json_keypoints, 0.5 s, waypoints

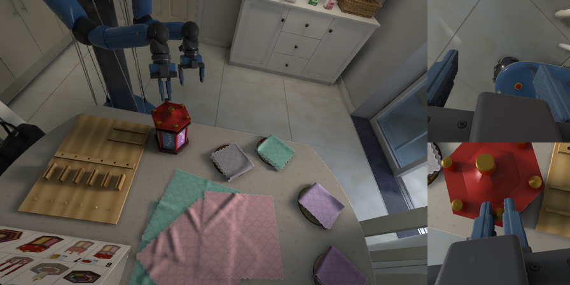R 555 159 206, 63 -8 -77, -12 -99 0, 15. L 365 340 106, 26 0 -97, 0 -100 0, 94. Base. Camera 1136 13 768, -48 35 -81, 40 91 15
{"right": {"points": [479.5, 168.7, 298.8, 557.4, 176.6, 206.2, 553.1, 142.2, 206.2]}, "left": {"points": [333.6, 339.5, 222.3, 364.5, 282.7, 106.2, 364.9, 396.7, 106.5]}, "base": [0.0, 0.0, 0.000]}

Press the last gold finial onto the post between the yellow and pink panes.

{"right": {"points": [479.4, 168.7, 286.8, 556.5, 169.3, 194.2, 554.0, 149.5, 194.2]}, "left": {"points": [333.6, 339.4, 221.4, 364.6, 282.5, 105.4, 365.0, 396.5, 105.6]}, "base": [0.1, 0.2, 0.000]}
